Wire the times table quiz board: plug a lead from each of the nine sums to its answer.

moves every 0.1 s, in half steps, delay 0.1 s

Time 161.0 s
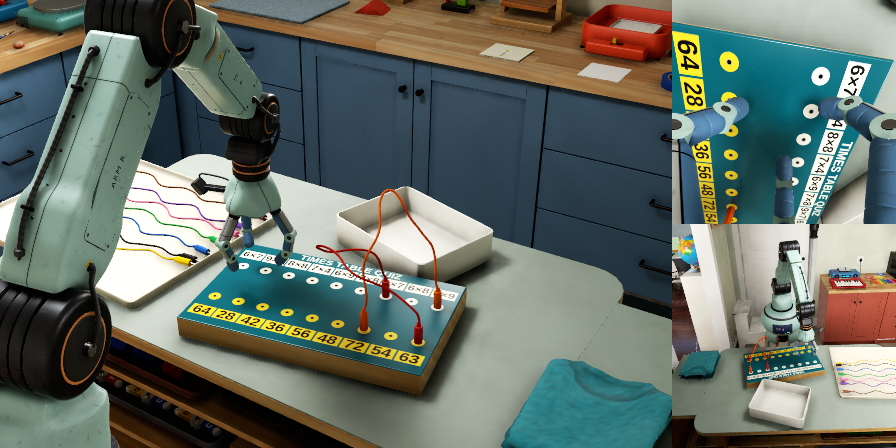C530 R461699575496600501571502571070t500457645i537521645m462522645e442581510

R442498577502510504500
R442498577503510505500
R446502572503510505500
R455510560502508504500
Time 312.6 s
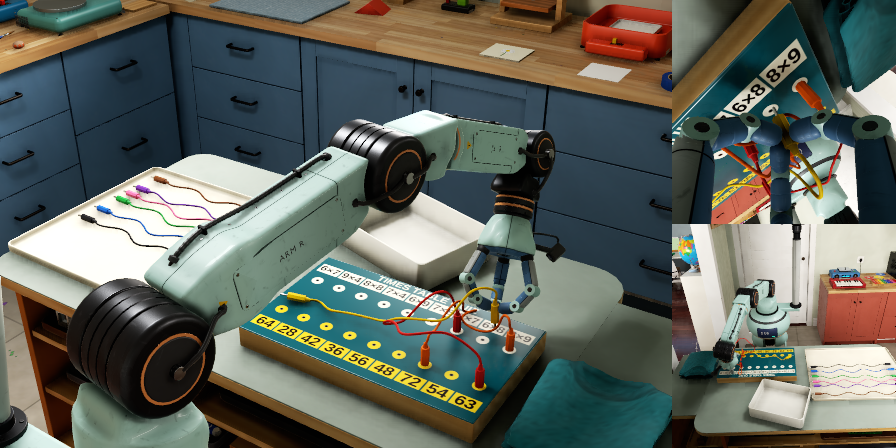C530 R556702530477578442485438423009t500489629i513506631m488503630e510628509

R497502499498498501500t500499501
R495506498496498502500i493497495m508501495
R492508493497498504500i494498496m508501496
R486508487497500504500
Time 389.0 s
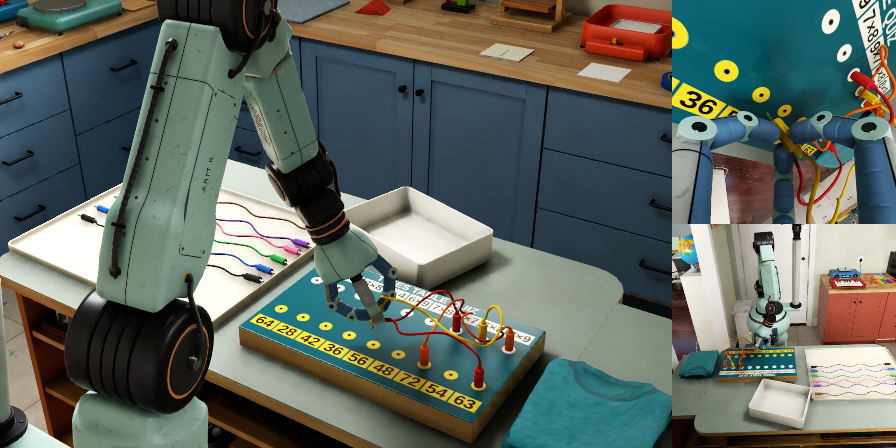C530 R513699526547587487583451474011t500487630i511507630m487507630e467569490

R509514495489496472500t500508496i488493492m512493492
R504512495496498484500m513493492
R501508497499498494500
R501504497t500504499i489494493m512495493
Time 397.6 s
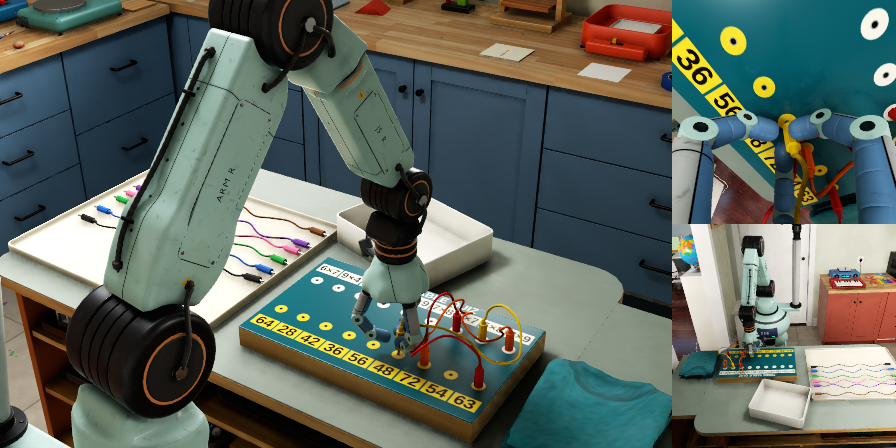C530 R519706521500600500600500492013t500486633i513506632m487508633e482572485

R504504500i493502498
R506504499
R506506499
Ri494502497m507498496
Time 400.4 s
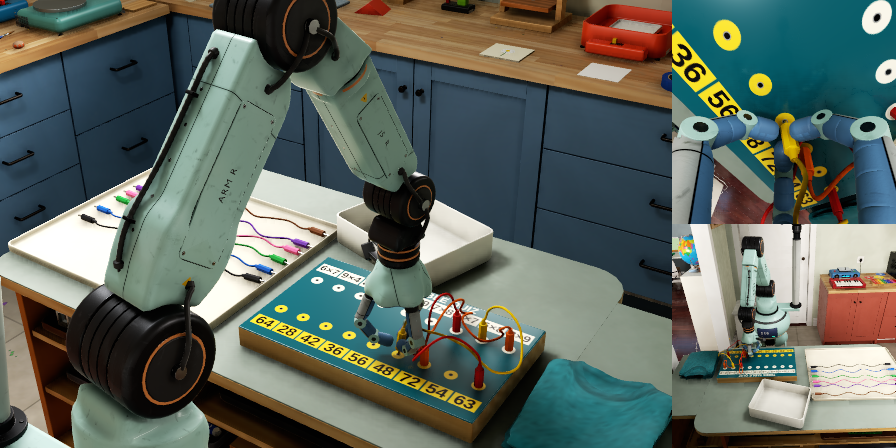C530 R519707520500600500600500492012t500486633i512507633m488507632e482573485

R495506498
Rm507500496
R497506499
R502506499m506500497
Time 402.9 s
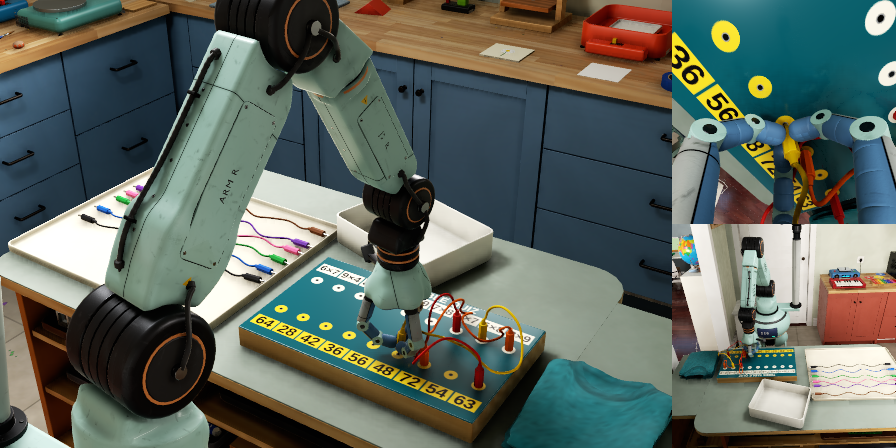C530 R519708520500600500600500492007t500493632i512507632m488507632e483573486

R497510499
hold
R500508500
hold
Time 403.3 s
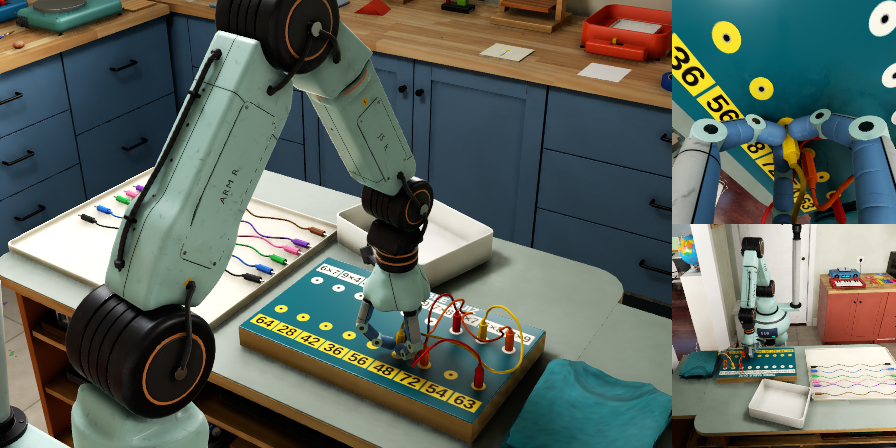C530 R519709520500600500600500492007t500493632i512506633m487506632e483574486

hold
Ri487494491
R500502500t500505496i489495493m511495494
Rt500498498i496499496m505498497
Rt500491500i501502499m499501499
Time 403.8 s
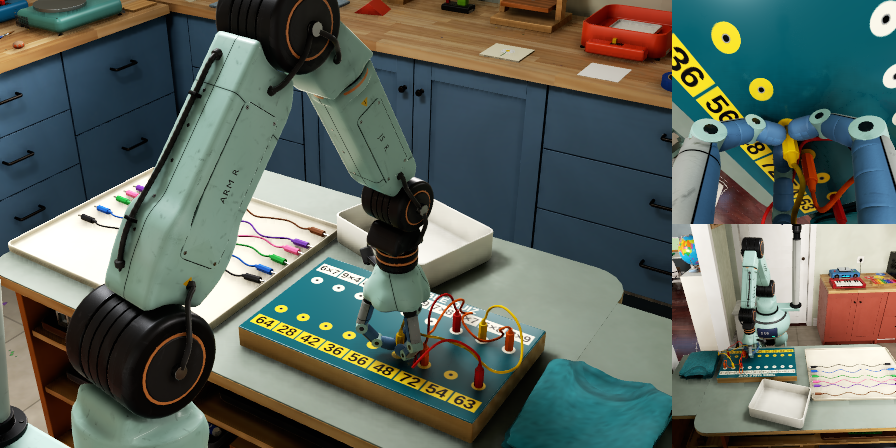C530 R519709520500600500600500492007t500493632i512506633m487506632e483574486

R500498500t500490501i502503500m498502500
R502494499m498503501
R504492500t500497501i502503501m498502501
R504492500i501501500
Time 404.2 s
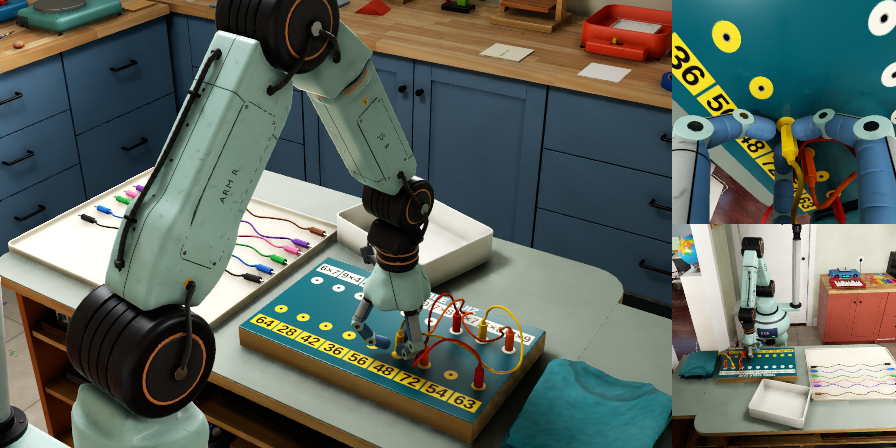C530 R519709520500600499600500492017t500483632i514508633m486508632e483574486

Rm500500501
R500498500t500501500m501500500
Rt500506500i496497500m505497500
hold
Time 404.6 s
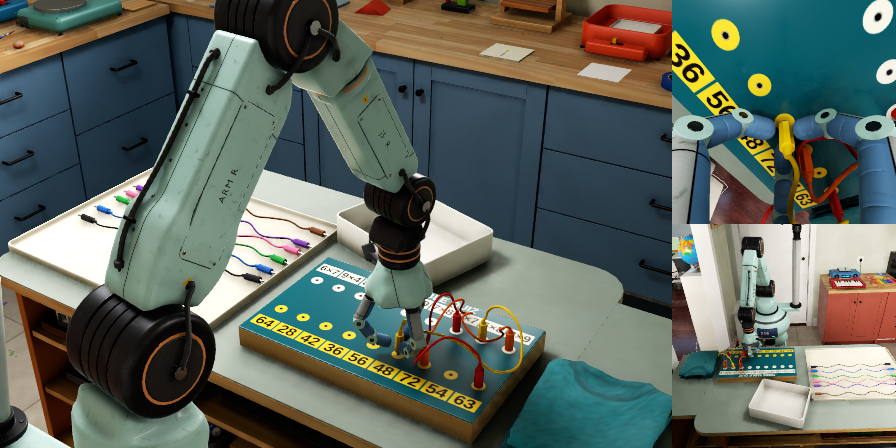C530 R520708520500600500600500492018t500483633i515509633m485508633e483573485

Rt500505500i496497500m505497500
Rt500505500i499500500m501500500
Rt500502498i496498497m504498497
Rt500507494i488494492m512494491
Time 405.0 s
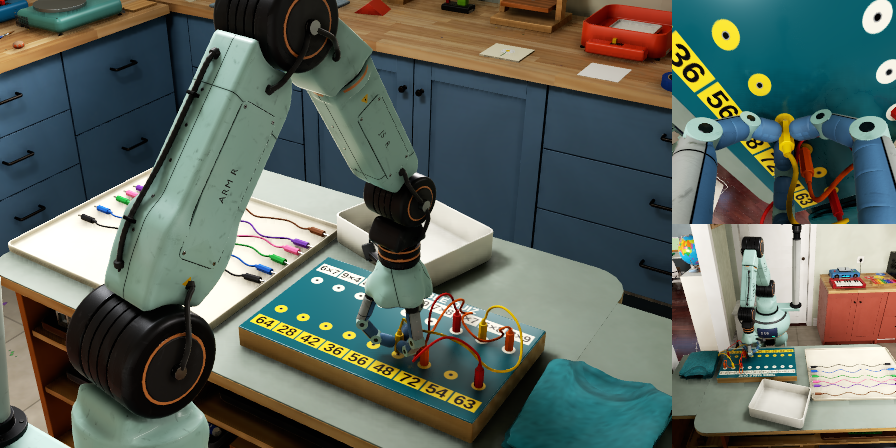C530 R520708520500600500600500492009t500489633i512507633m488507633e483573485

Rt500512491i482490486m518490486
Rt500513491i481490485m519489485
hold
hold
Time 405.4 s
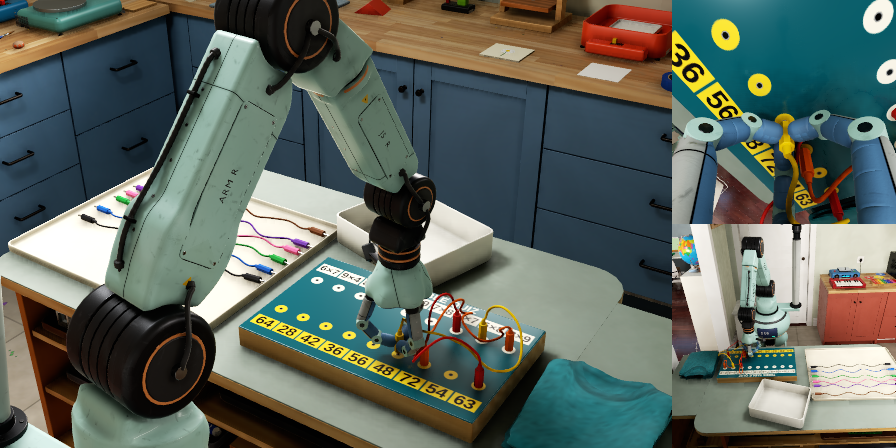C530 R520708520500600499600500492007t500490632i511506633m489506633e483573485

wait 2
Rt500518486i476486477m524486476
R500500500t500519484i474486474m526485473
R500504500
R500508500
R500510500
R500514500i474485474
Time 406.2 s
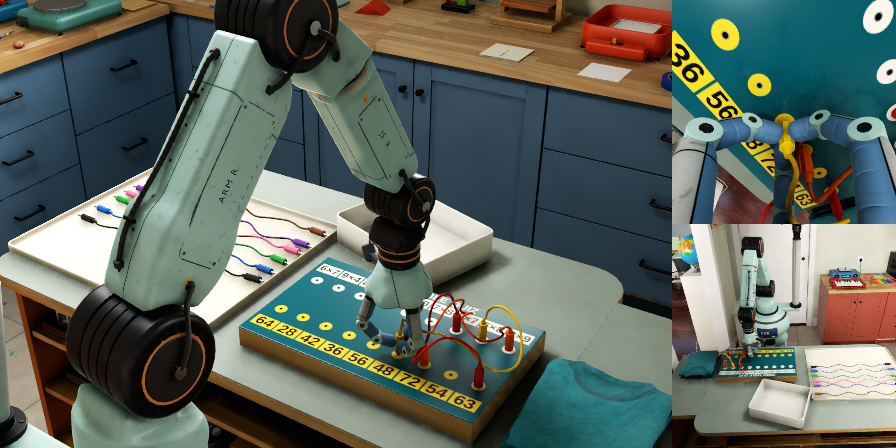C530 R520708520500600500600500492007t500490632i511506633m489506633e483573486

R500516500t500519484
R500518500
R500522500
R500524500
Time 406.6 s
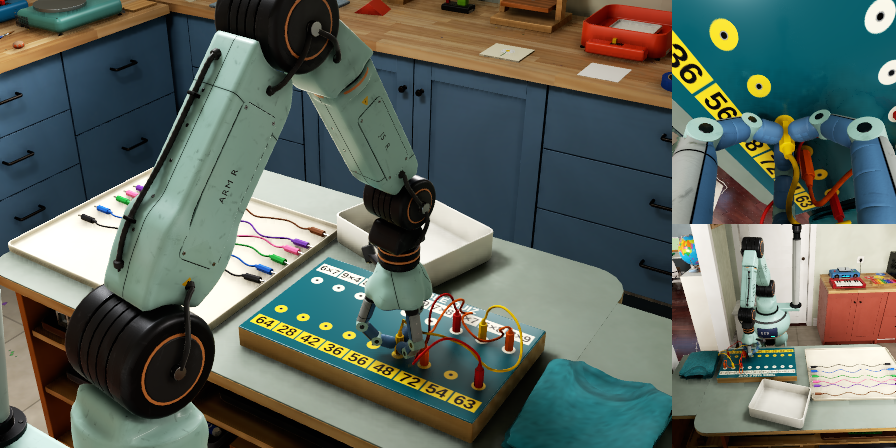C530 R520709520500600500600499492007t500490632i511506632m489506633e483574486

hold
hold
R500508500
R500502500
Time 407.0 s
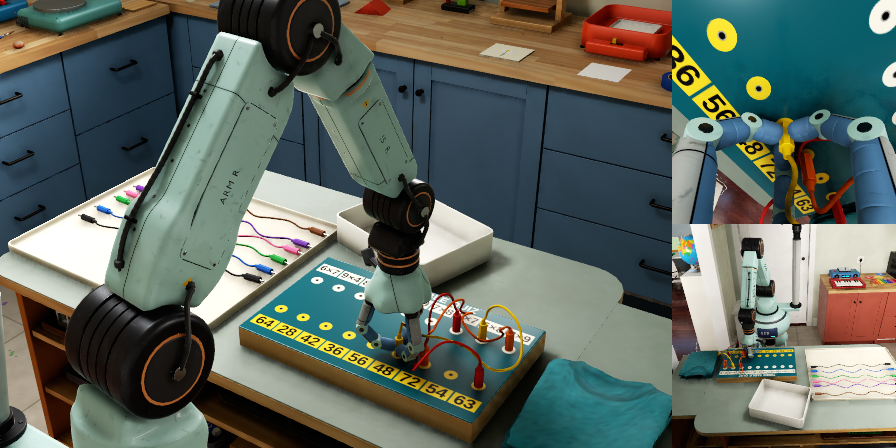C530 R519710520501600500600499492007t500490632i511506632m489506633e484574486

R500498500
R500496500
hold
R500496500
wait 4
R500492500
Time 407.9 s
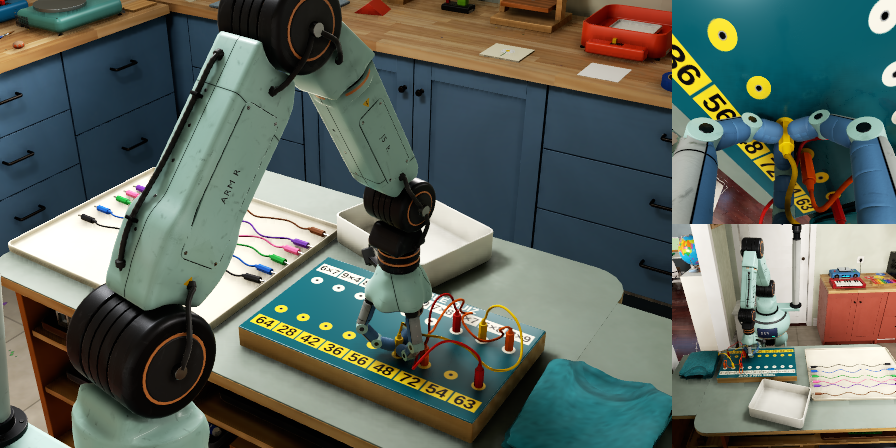C530 R520710520500600500600500492007t500490632i511506633m489506633e483574486

hold
hold
hold
hold
hold
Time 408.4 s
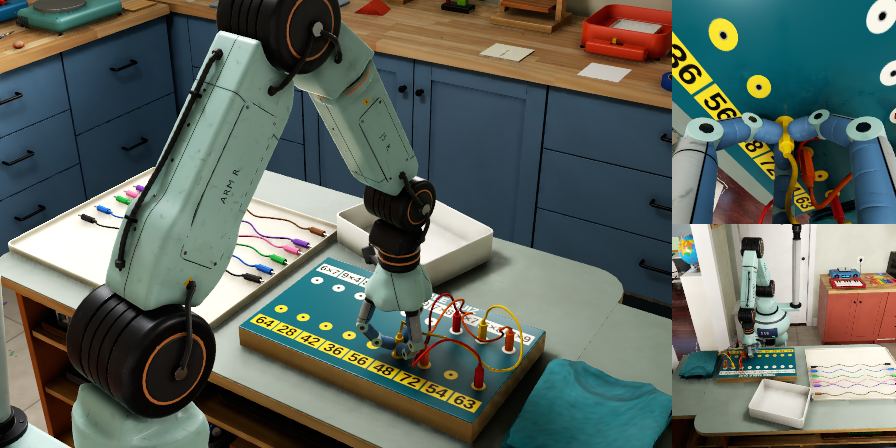C530 R520709520500600500600500492007t500490633i511506633m489506633e483574486

Rt500517486i476487478m524486477
R500492500t500515488i478488481m522488480
R500488500t500514490i480489484m520489483
R500486500t500513490i481490484m519490484
R500486500t500513490i482491485m518490485
R500488500t500512491i483491486
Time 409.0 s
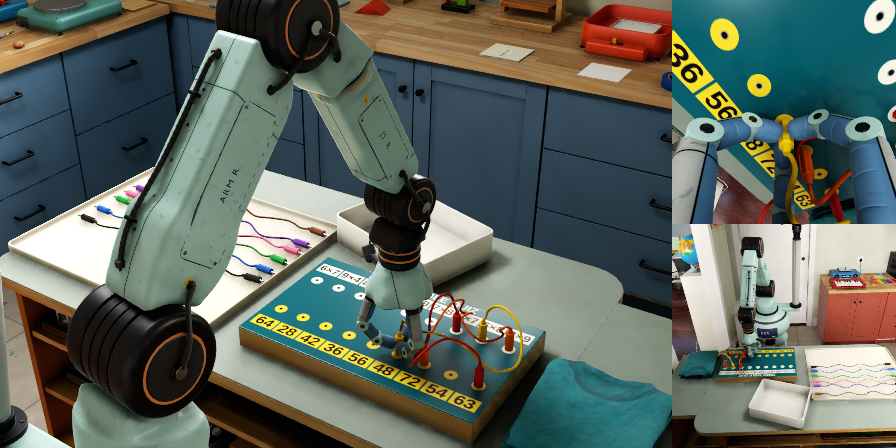C530 R520708520500600499600500492007t500490633i511505634m490506634e482573485

R500494500m517491486
Ri483492487
Rt500511492i484492487m516491487
hold
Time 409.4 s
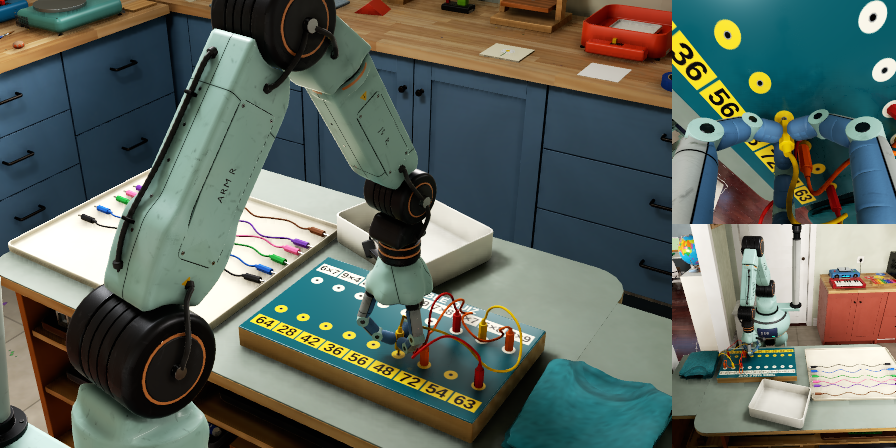C530 R520706520500600500600500492007t500490633i511506634m490506634e482572485

hold
R500504500i484492488
R500506500m516491488
hold
hold
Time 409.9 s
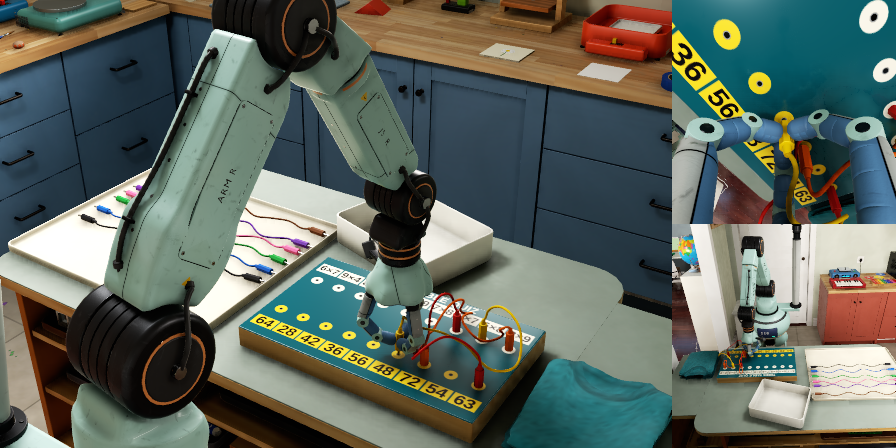C530 R520707520500600500600500492007t500490633i511505634m490506634e482573485

hold
R500504500t500516488i478489481m522488480
R500508500t500520482i473485472m527485471
R500512500t500521482
R500516500i472485471
R500514500
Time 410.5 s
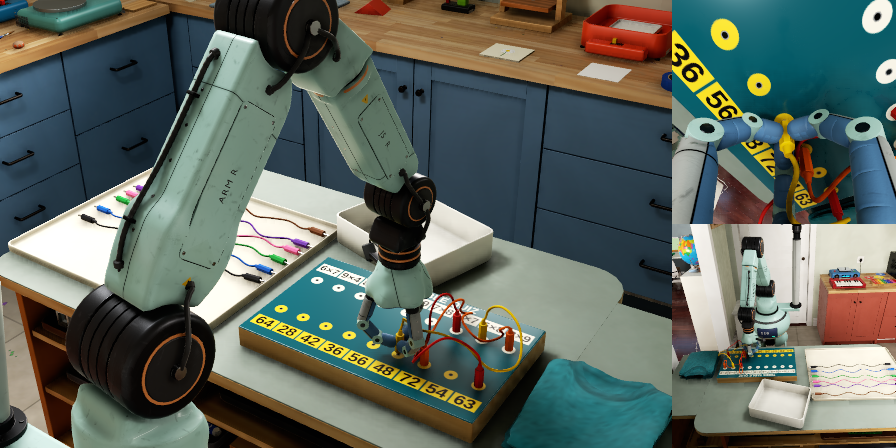C530 R520708520500600500600500492007t500490633i511506634m490506634e483573485

R500518500
R500520500
R500522500
R500522500
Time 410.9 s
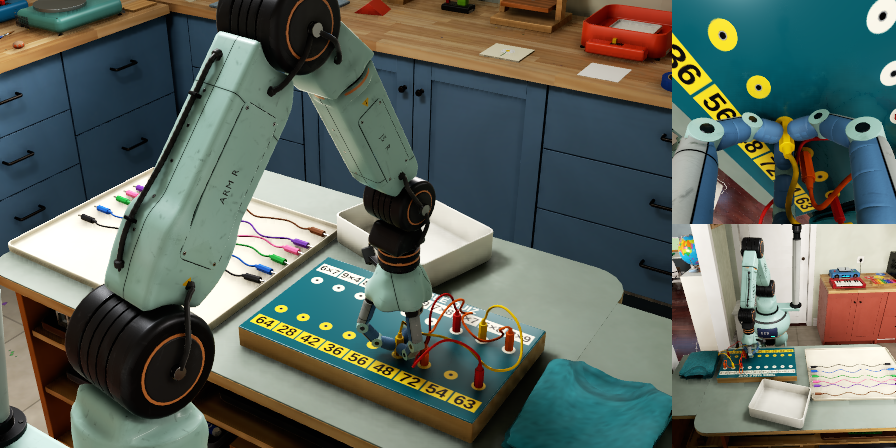C530 R520710520500600500600500492007t500490633i511506633m489506633e483574486

hold
hold
R500512500
R500504500
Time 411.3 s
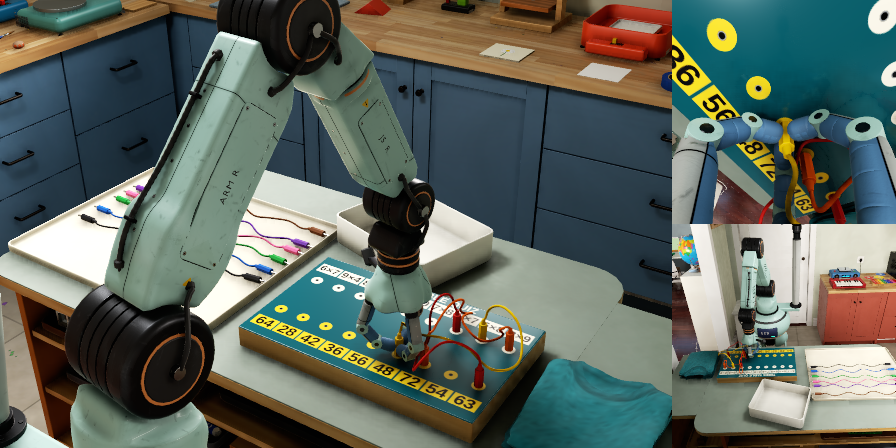C530 R520710520501600500600499492007t500490633i511506633m489506633e484574486

R500500500
R500498500
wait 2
Rt500519484i475486475m525485474
R500500500t500510491i484492486m516491486
Rt500491498i504503497m495503497
Rt500485501i510507499m489507499
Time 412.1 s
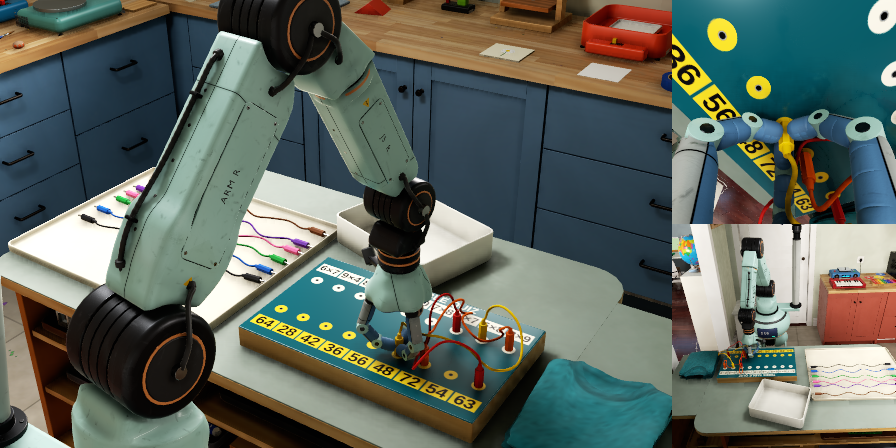C530 R520710520500600500600500492007t500490633i511505633m490506634e483574486

Rt500483502i512508500m487508500
Rt500490501m490506501
Rt500498499i503502500m496502500
Rm499500500
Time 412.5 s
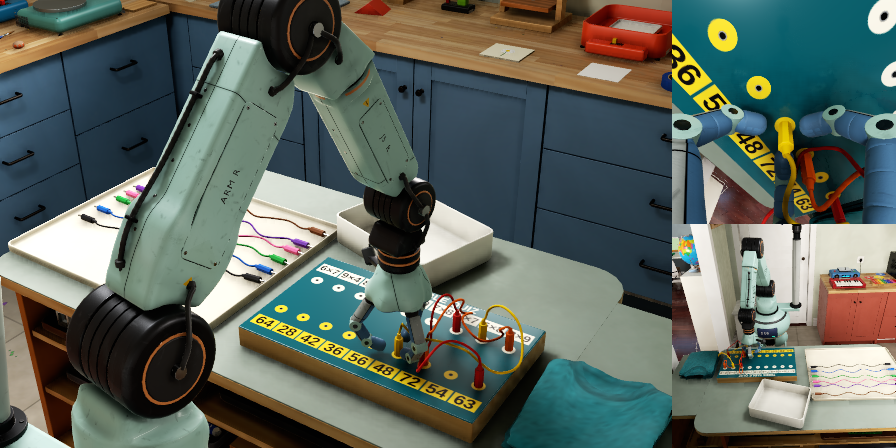C530 R520710520500600500600500492035t500474634i522512632m478513633e483574486

Ri499500500m501499500
hold
R500492500m501500500
R500480500
R500464500
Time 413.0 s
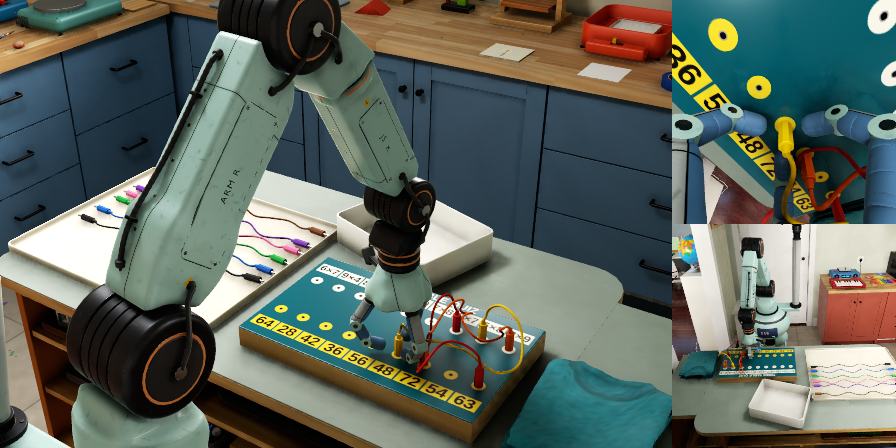C530 R520709520500600500600500492034t500475632i522513632m478512632e483574486

R500452500
R500438500
R500424500
R500416500
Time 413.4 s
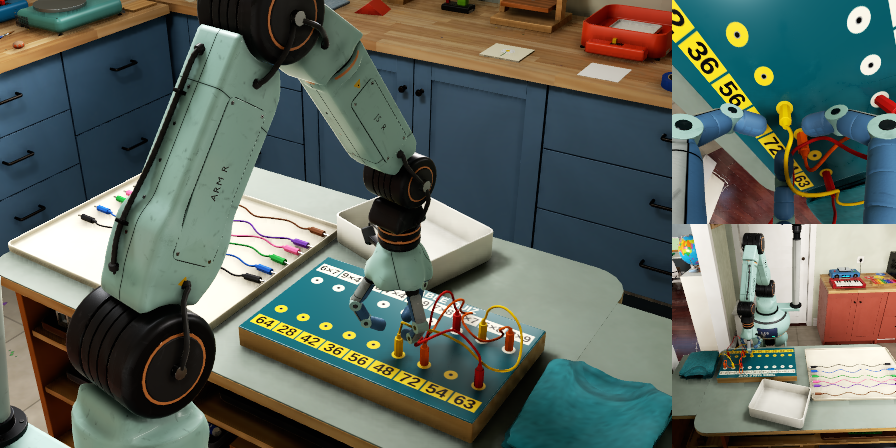C530 R520696520500600500600500492034t500475632i522513632m478512632e476567479

R500412500
R500414500
R498418501
R498438501
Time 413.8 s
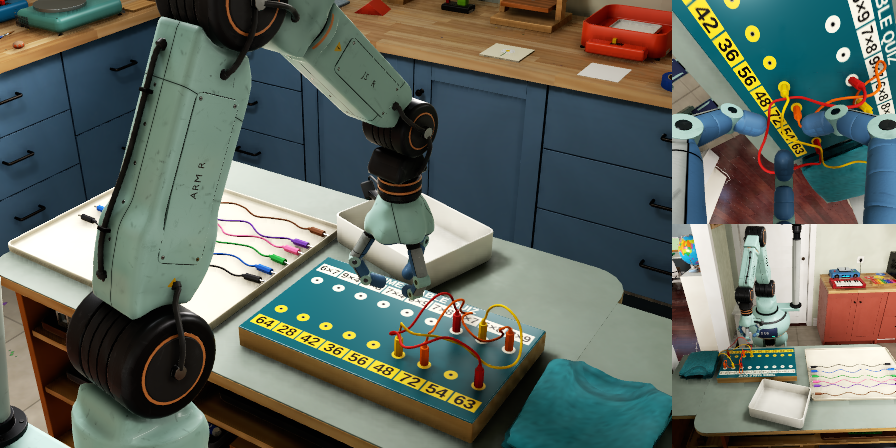C530 R520679520501600500600499492034t500475632i522513632m478513632e469562472

R500460500
R502480499
hold
hold
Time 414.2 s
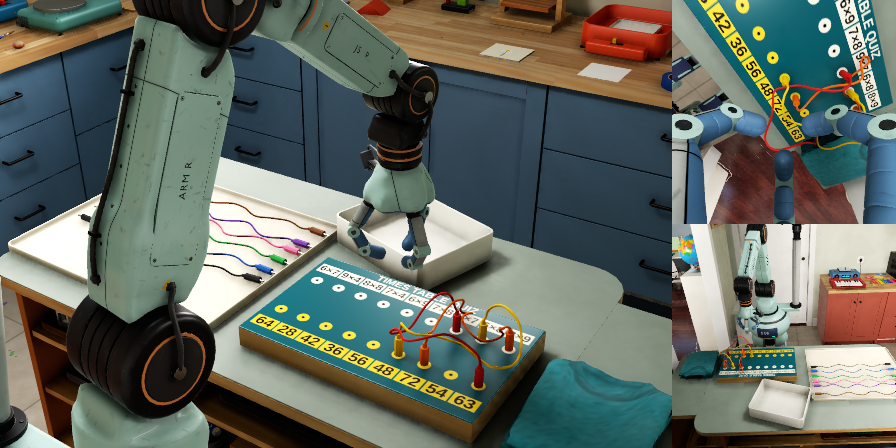C530 R520669520500600499600500492034t500475632i522513632m478513632e465560468

hold
R499498503501488502500t500498500i502501500m498501500
R501494506503476501500
R505490509504460500500
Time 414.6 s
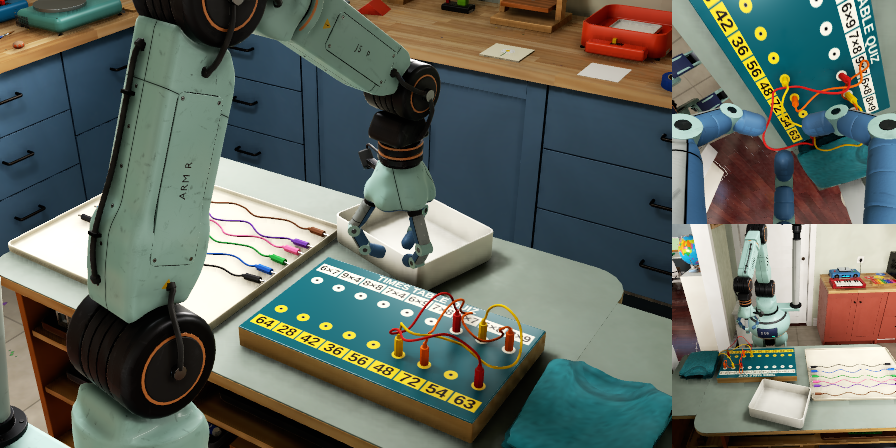C530 R520669521500600500600500498036t500474632i522513632m478513632e466560468

R507486512505444502500
R508484514505428502500
R510480518507416501500
R510478518511410499500
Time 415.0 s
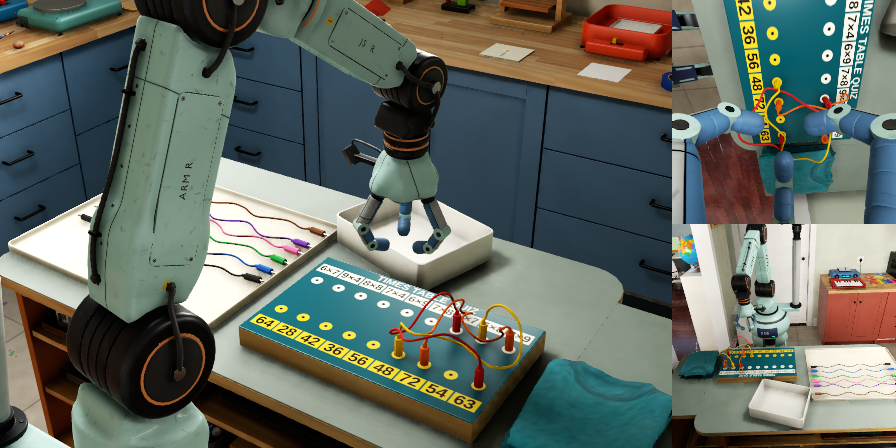C530 R521666524498600504590500543038t500473632i524514632m476514633e466560468

R511478519512408498500
R511478519511408496500
R511478519511408494500
R510478518512408493500
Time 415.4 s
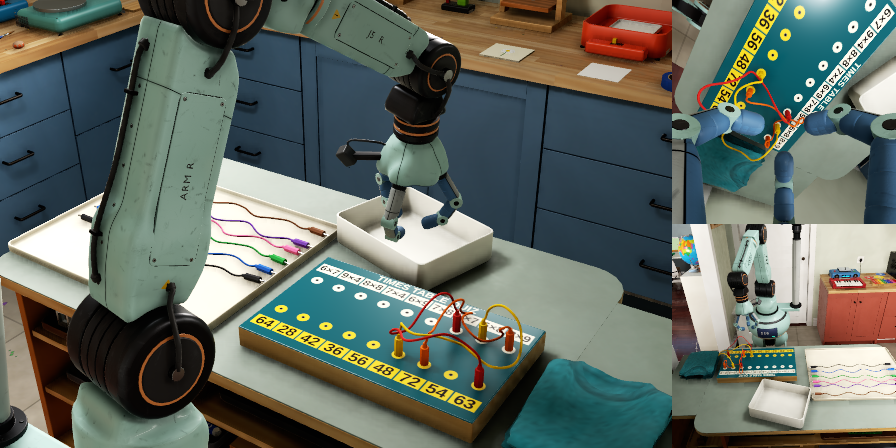C530 R523661528495599510542493591038t500473632i524514632m476514633e467560468

R510478518512410493500
R511478519514410492500
R509478520515408490500
R508478518516410487500
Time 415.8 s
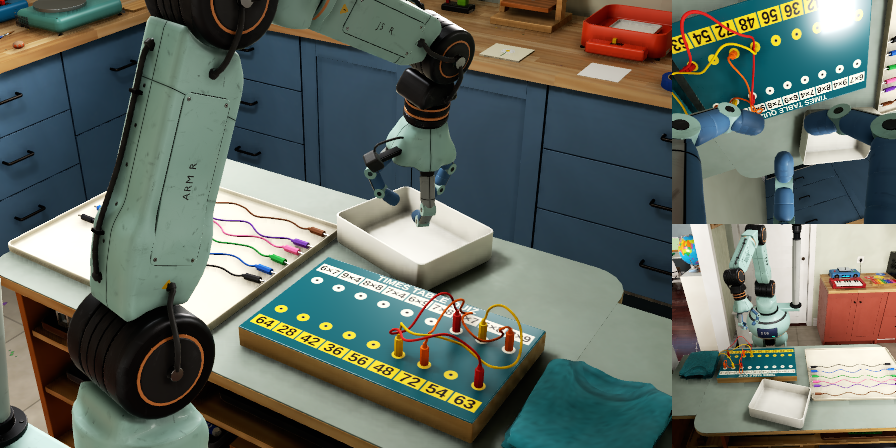C530 R525656532491598515474483595038t500473632i524514632m476514633e468561469

R510478518516414487500
R509480516515422490500
R508484514513436491500
R505490509509454491500
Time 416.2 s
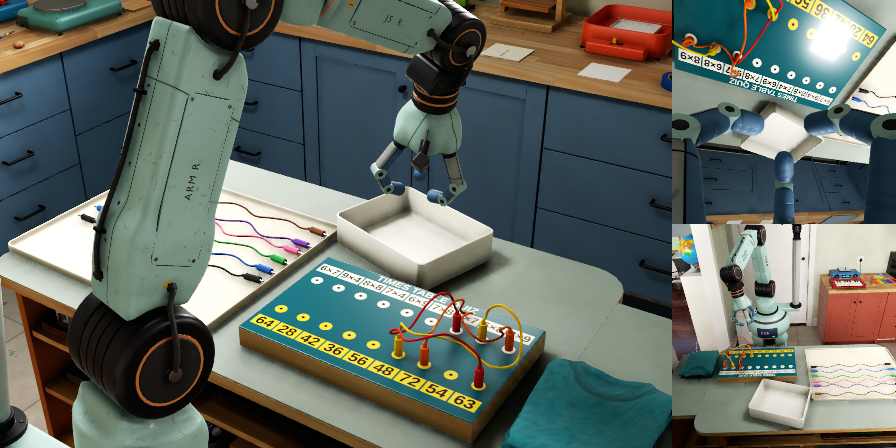C530 R527651536489597520423479560038t500473632i524514632m476514633e470562470

R503492505506470494500
R502496504504486498500
R501500502
hold
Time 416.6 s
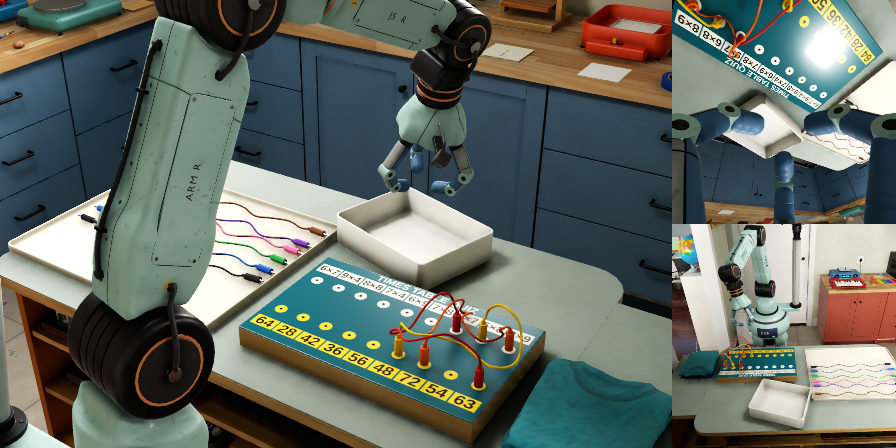C530 R528650537488597522412479543038t500473632i524514632m476514633e470562470

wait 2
B500502500
B500505500
B500508500
B500512500
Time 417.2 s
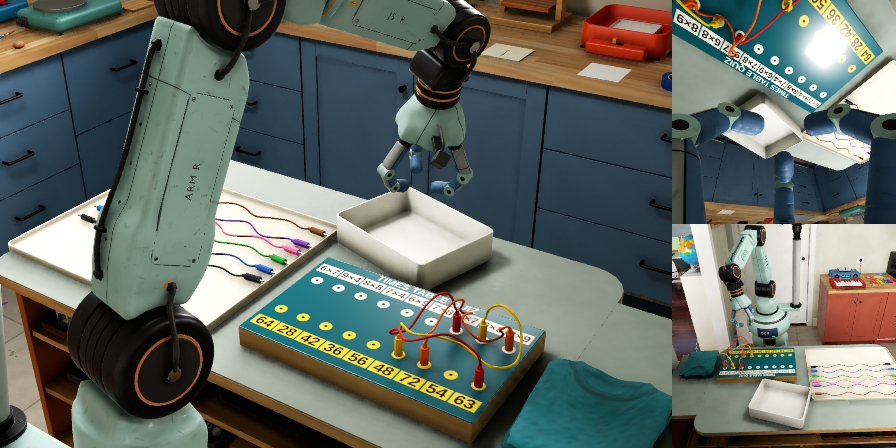C530 R527650538488597522412479544038t500473632i524514632m476514633e469562471

B501516500
B501519500
B500521500
B500525501
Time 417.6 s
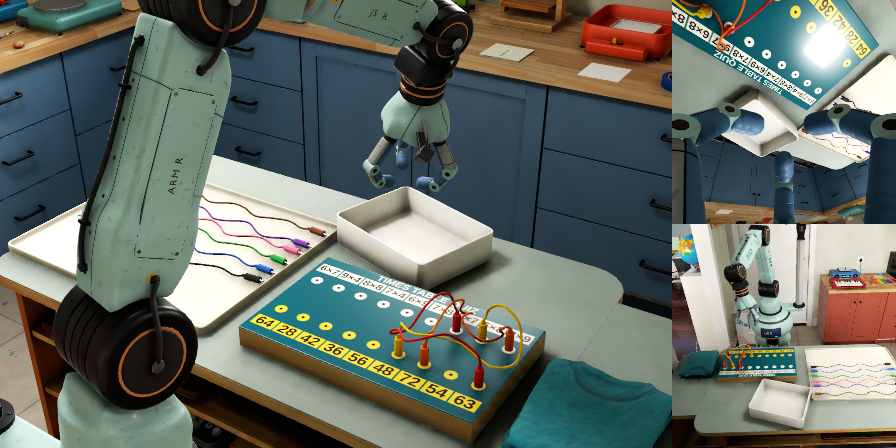C530 R522650542488597522412479544038t500473632i524514632m476514633e464562475

B501527501
B501529500
B501532500
B501534500
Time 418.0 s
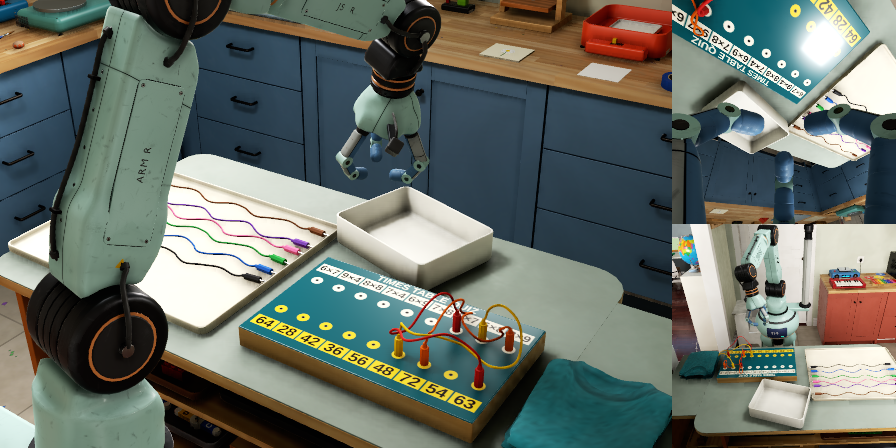C530 R512650549488597522412479544038t500473632i524514632m476514633e455562482

B501535500
B501536500
B501538501
B501538501
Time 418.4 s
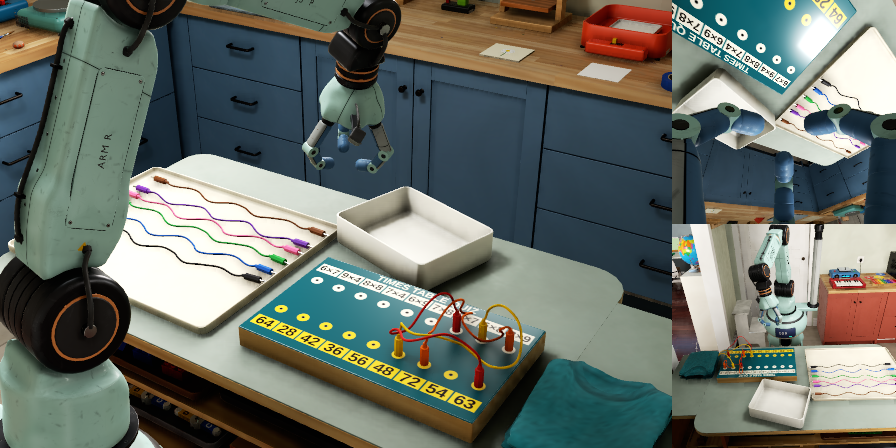C530 R500650558488597522412479544038t500473632i524514632m476514633e443562491

B501538500
B501537500
B501537501
B501537501
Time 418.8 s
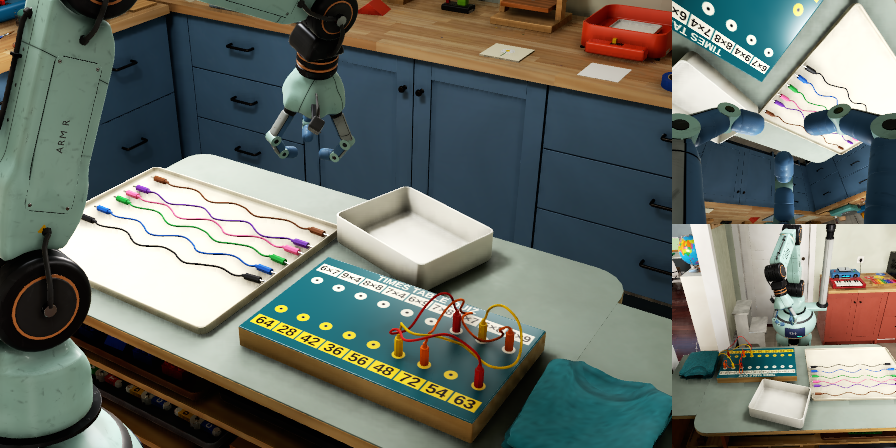C530 R486650569488597522412479543038t500473632i524514632m476514633e429562501

B501536500
B500536500
B500533500
B501531500
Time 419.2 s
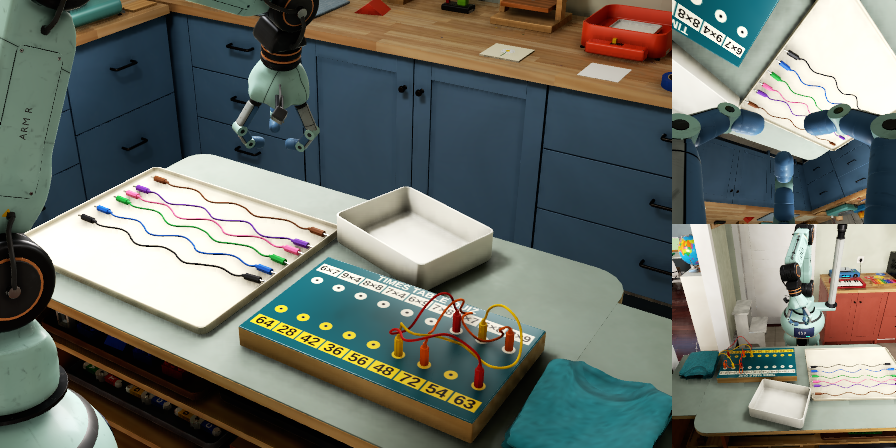C530 R473650579488597522412479543038t500473632i524514632m476514633e416562511

B501529500
B501528501
B501525501
B500522500
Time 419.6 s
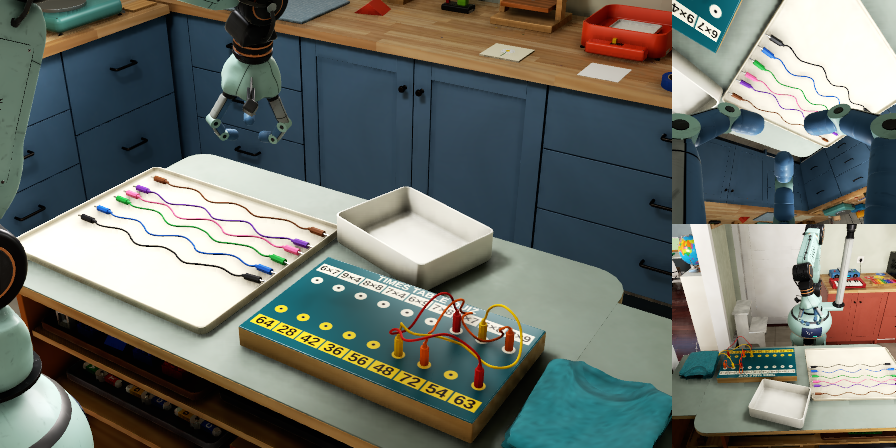C530 R461650587488597522412479543038t500473632i524514632m476514633e403562521

B500518500
B500515500
B501512500
B501509500
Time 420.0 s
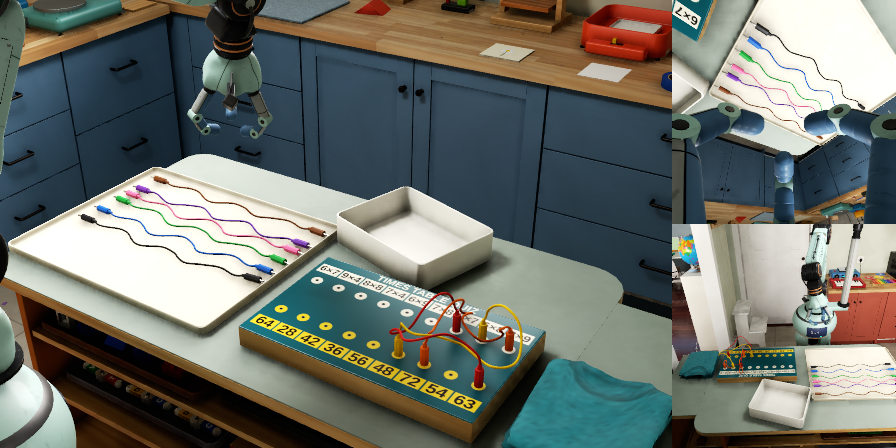C530 R456650591488597522412479543038t500473632i524514632m476514633e399562524

B500505500
hold
hold
hold
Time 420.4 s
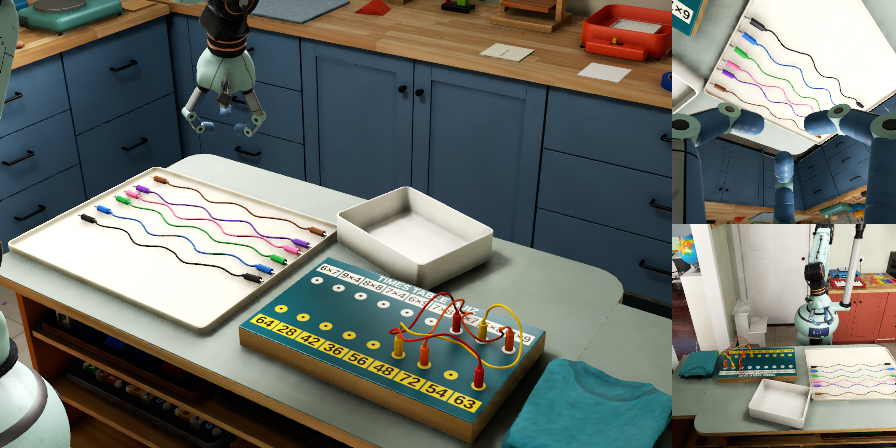C530 R453650593488597522412479543038t500473632i524514632m476514633e397562526

hold
hold
hold
R500502500
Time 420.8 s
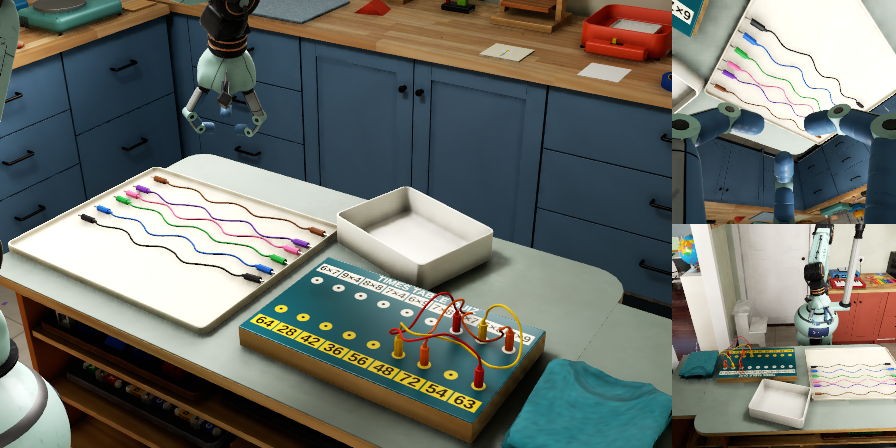C530 R454650593488597522412479543038t500473632i524514632m476514633e397562525

R500512500
R500526500
R501548497
R501568497
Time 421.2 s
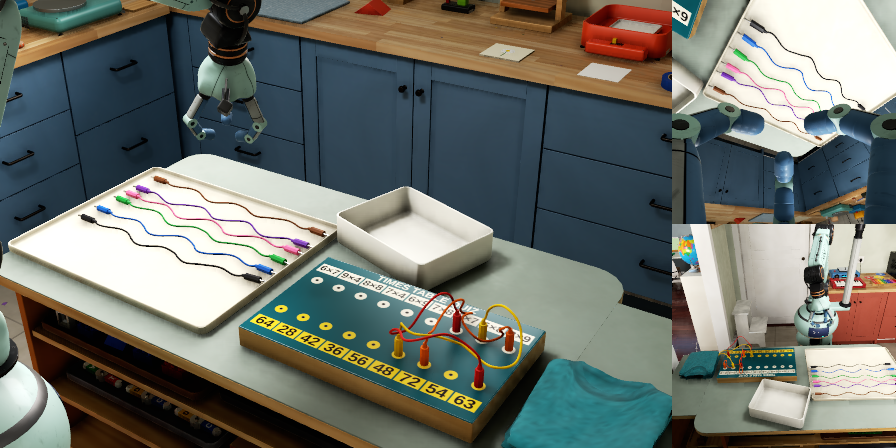C530 R454654593488597522412479543038t500473632i524514632m476514633e397562526

R501586497
R499596498500502500500
R501600497
R501602497
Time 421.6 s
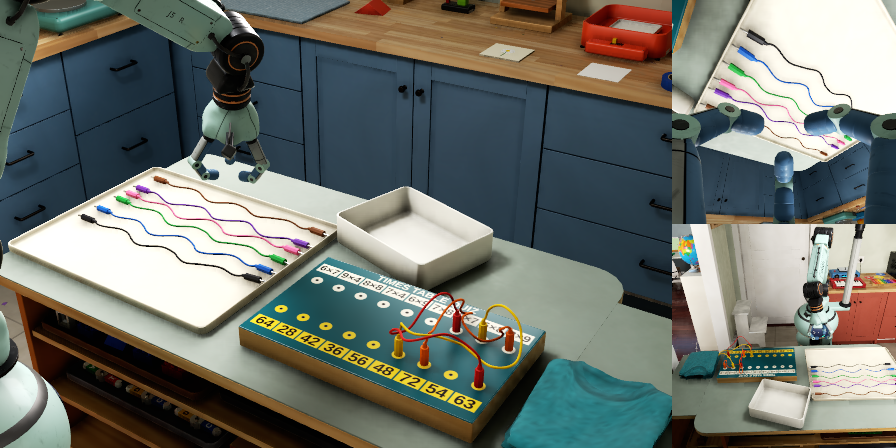C530 R454674592488597522413479544038t500473632i524514632m476514633e402565530

R501598497
R500598496
R500596496
R501590497499502498500
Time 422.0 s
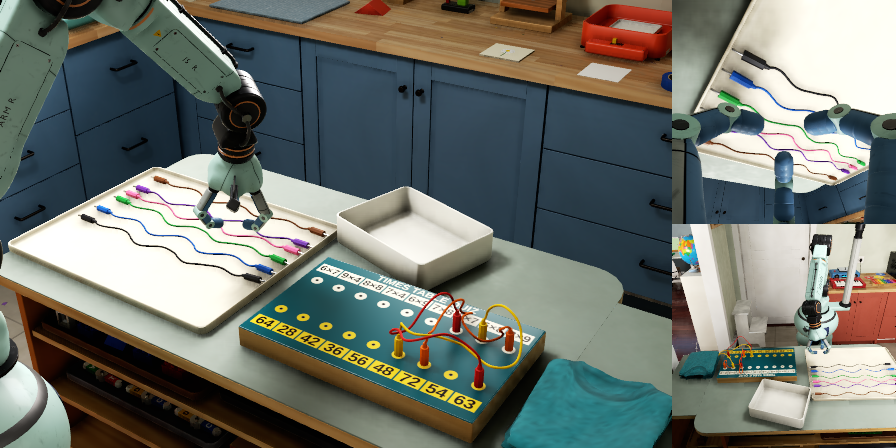C530 R454696592487597522413479544038t500473632i524514632m476514633e411572538

R501574497
R499560498
R500540500
R500524500
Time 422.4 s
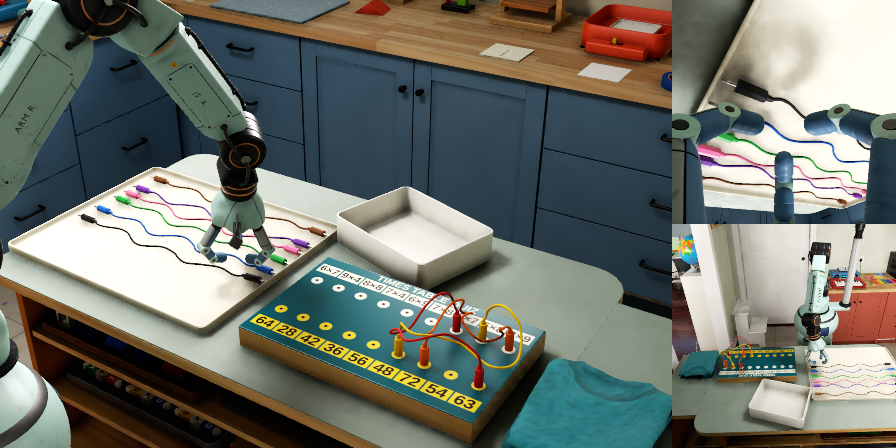C530 R453712591488597521413479544038t500473632i524514632m476514633e418580544

R500510500
hold
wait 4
R502498499
hold
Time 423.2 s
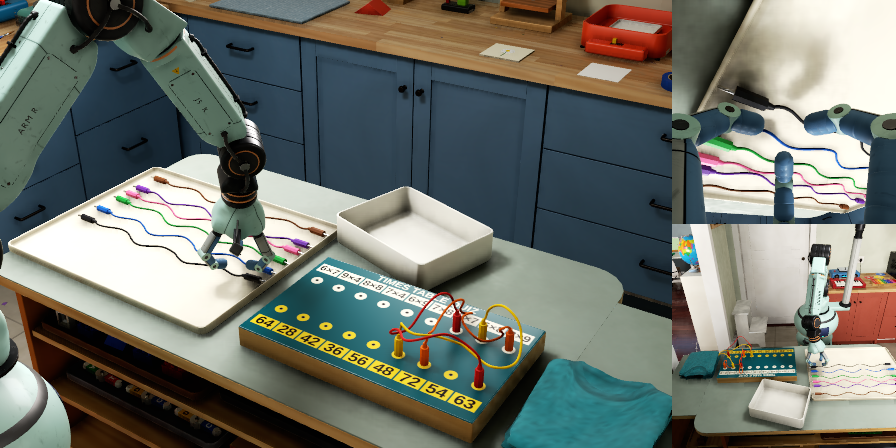C530 R454714591488597522413479544038t500473632i524514632m476514633e420582545

hold
hold
R504506507
R507514512
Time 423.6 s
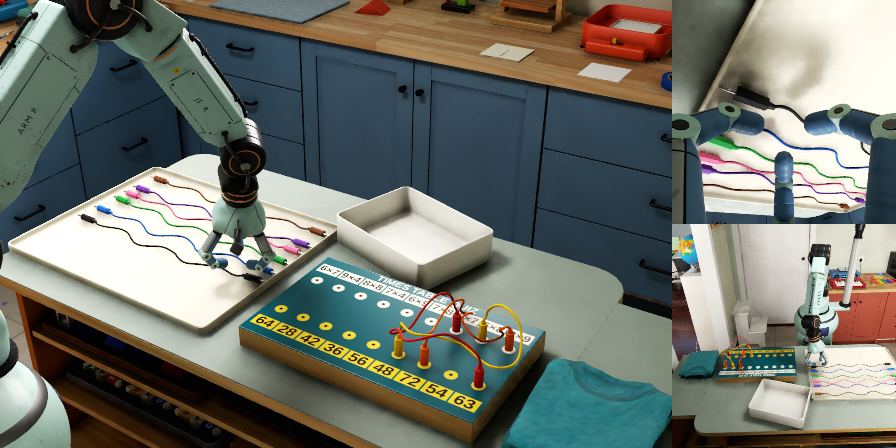C530 R454714592488597522413479544038t500473632i524514632m476514633e420582545

R507518512
R506522511
R504518507
R501512502
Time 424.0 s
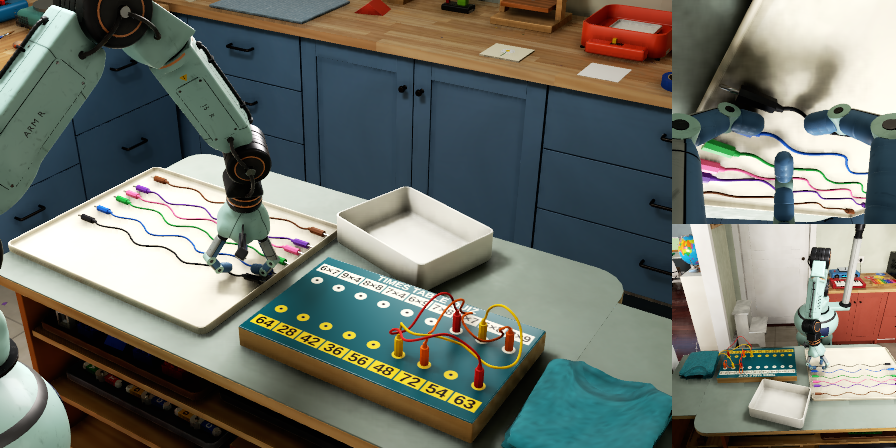C530 R455718594488597522413479544038t500473632i524514632m476514633e422585547

R499508498
R497504495
R493500488
R489498479
